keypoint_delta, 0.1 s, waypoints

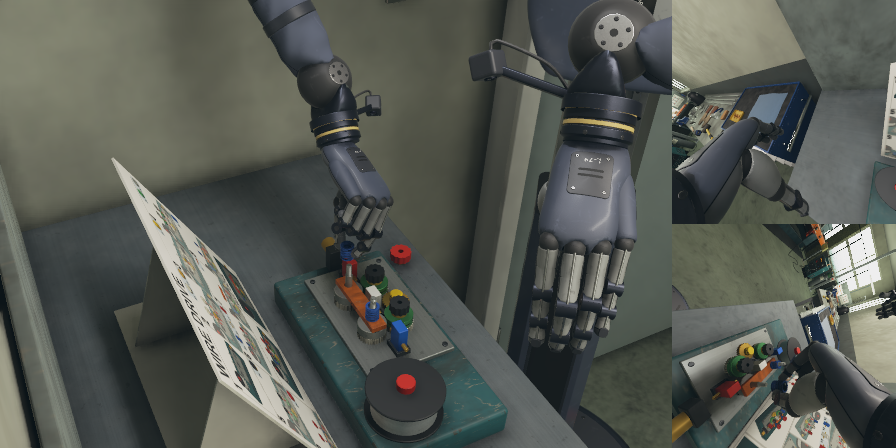R 21 705 845, -27 92 -30, 74 0 -67, 6, tips 15 32 124, 16 60 126, 7 45 62, -10 42 56, -22 42 51. L 194 501 539, 0 100 0, 26 0 97, 96, tips 15 12 123, 21 -106 124, 4 -106 125, -13 -107 122, -28 -104 102. Camera 1739, 0 62 78, 100 0 0

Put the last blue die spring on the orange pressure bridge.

R501505500503499496494499504t501508498i501492497m500500500r500500500l501499500 L500500501498500500500500499
